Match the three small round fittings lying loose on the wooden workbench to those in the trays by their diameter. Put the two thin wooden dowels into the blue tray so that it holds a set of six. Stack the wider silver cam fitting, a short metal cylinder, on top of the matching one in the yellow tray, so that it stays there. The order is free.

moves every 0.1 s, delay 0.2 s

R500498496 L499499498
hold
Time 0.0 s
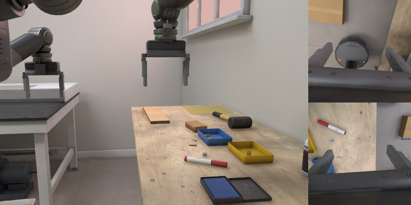C509 R508519444500600500401500488110e539439381 L399534488500600500599500512110e373506424

R500499496 L499499499
R500500496 L499500499
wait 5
R504503503503493499460e508527495
R509508512507486497460
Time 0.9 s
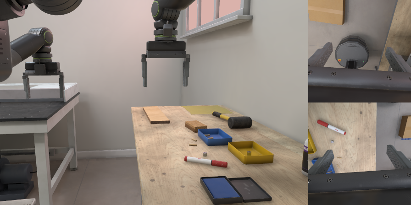C509 R508519443500600500401500488110e539440381 L399534488500600500599500512110e373506424

R516515521511479494460
R521520528514472491465
R522523533515470489500
R522523536515470487500
R522523536513472484500
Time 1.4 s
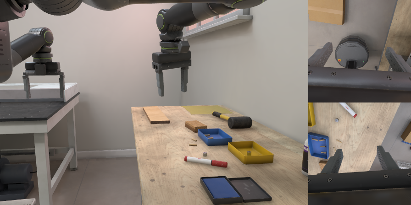C509 R517528457507597522415517450070e543467378 L399534488500600500599500512110e373506424

R521523536512474481500
R521523536509476480500
R521523536507477478500
R520525535504479477500
R518528533500480475500
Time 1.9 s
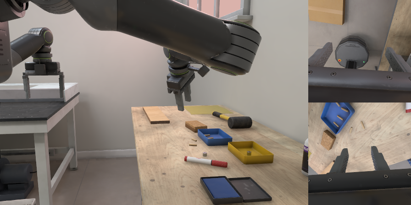C509 R529542478521586546460551424047e535499381 L399534488500600500599500512110e373506424

R516530531496482474500
R515532529492483473500
R512535525486482473500
R510536522481483474500
R508536518478484476500
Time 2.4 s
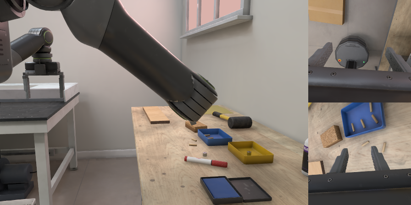C509 R538560496542577548514547413047e516522395 L399534488500600500599500512110e373506424

R506533514476486480500
R503525509479490486500
R501515505485494491500
R500506501492497495500
hold
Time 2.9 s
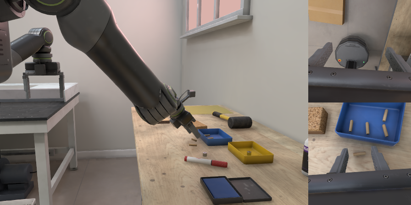C509 R541576503558576530544502410047e499525414 L398534488500600500599500512110e373506424

hold
R500498498
hold
hold
R498497498
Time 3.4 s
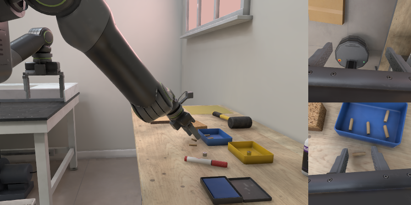C509 R541577503558576529544500410047e498525415 L399534488500600500599500512110e373506424

hold
hold
hold
R500502499500500500494
R501506501
R501506501
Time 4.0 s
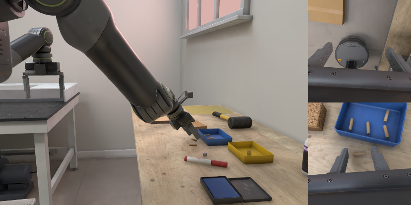C509 R541576503558576529544500410047e498525415 L399534488500600500599500512110e373506424

R501505500
hold
hold
hold
R499498498500499500485 L499499498
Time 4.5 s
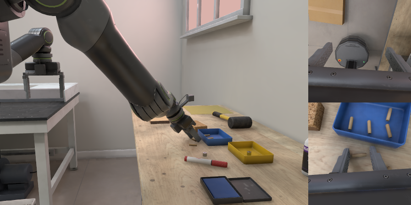C509 R542580504558576529544500410041e497524417 L399534488500600500599500512110e373506424

hold
hold
R499499499501500500494
hold
hold
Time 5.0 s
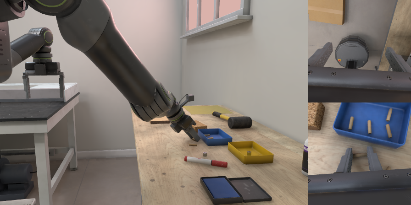C509 R542580504558576529545500411029e497525416 L399534488500600500599500512110e373506424

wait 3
R498499498
hold
hold
R499499498
hold
R499494498
R499485498
R503472497500500499500
R509462494
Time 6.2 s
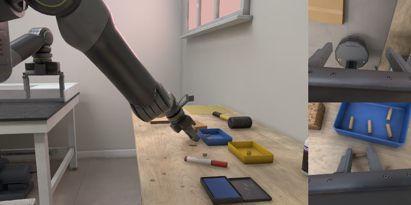C509 R542578504558576530545501411029e498525415 L399534488500600500599500512110e373506424

R518467488500500499500
R531483482
R534497481501499499500
R527504485
R515504491
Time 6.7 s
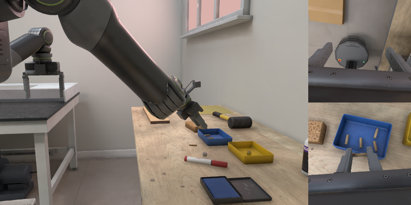C509 R553565499559575530546500411029e509520408 L399534488500600500599500512110e373506424

hold
R499498498
hold
hold
R503500506500498500500
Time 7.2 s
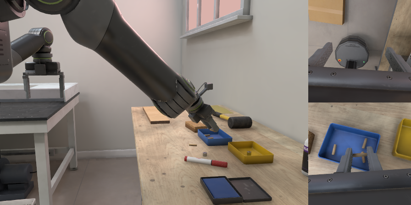C509 R559567496559574531546500411029e511520407 L399534488500600500599500512110e373506424

R507503513500496500500
R508506519500495499500
R509509520500494499500
R506515513
R502520505
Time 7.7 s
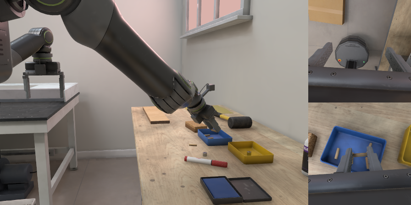C509 R562569502558574534550500414029e509517413 L399534488500600500599500512110e373506424

R499516500
R498509497500499500510
R497503497500499500509
hold
R498498497
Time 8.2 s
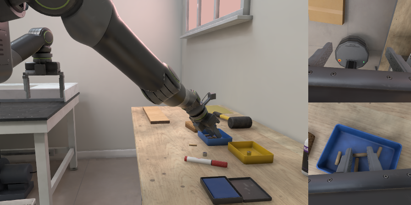C509 R564579506556574536554499416029e503514422 L399534488500600500599500512110e373507424

hold
hold
hold
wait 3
R498496497
hold
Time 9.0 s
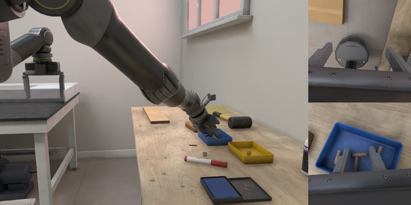C509 R564579506557574536554500416038e503514422 L399534488500600500599500512110e373506424

R499497496
hold
hold
R498486498
R497474497
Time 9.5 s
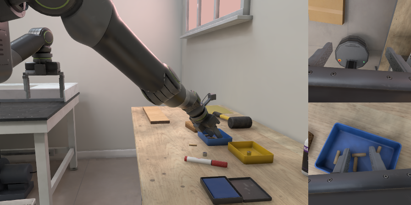C509 R564578506557574536554500416038e503514422 L399534488500600500599500512110e373506424

R491469492500495500500
R484469488500489501508
R479478485500484501500
R476489484499482501500
R475498484499482501500
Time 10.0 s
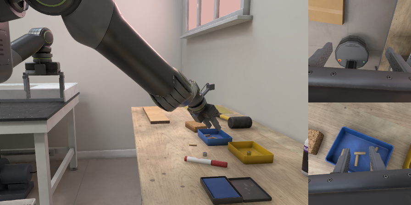C509 R560567503553575540560500420038e511517410 L399534488500600500599500512110e373506424

R476502485499481501500
R477506486499481501500
R477509486500481501500
R478515485500482501500
R479520486499483501500
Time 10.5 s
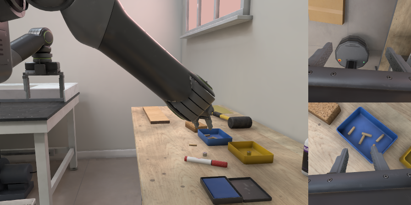C509 R548566495536576554584499446046e520519392 L399534488500600500599500512110e373506424

R482521488499487501500
R486518490500492500500
R491511494
R496503497
hold
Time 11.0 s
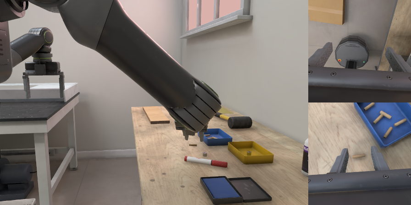C509 R537577488519577561595500470046e519523382 L399534488500600500599500512110e373506424

hold
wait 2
R499499500
hold
R499499500
hold
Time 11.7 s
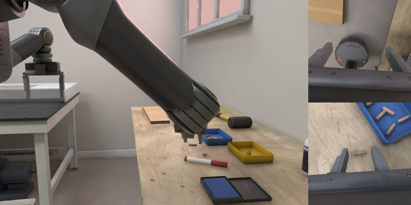C509 R537577488519577561595500470046e519523382 L399534488500600500599500512110e373506424

hold
R500502500500500500494
R500504501
R499504501
R499503500
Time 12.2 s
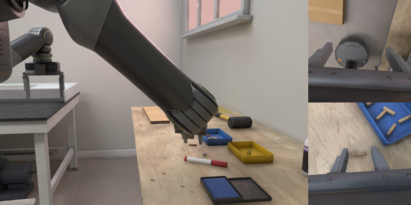C509 R538579489519577561595500470046e518523383 L399534488500600500599500512110e373506424

R499502499
hold
hold
R499498499500500500485
hold
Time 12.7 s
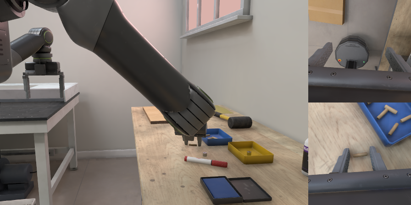C509 R538580490519577561595500470040e518524384 L399534488500600500599500512110e373506424

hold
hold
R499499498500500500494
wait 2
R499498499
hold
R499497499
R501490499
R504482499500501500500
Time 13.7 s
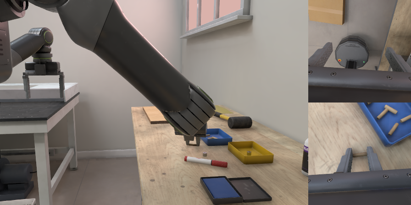C509 R537580490519577561595500470029e518524384 L399534488500600500599500512110e373506424

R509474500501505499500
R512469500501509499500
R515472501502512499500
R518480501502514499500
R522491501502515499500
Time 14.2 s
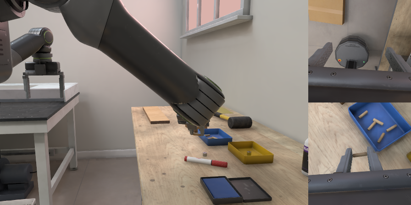C509 R542568490525576560592500461030e522519384 L399534488500600500599500512110e373506424

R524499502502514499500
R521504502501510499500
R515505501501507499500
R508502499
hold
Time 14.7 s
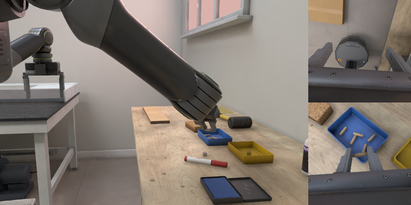C509 R554567492539574554581500441030e522517389 L399534488500600500599500512110e373506424

hold
hold
R504501505
R509503511
R511507516
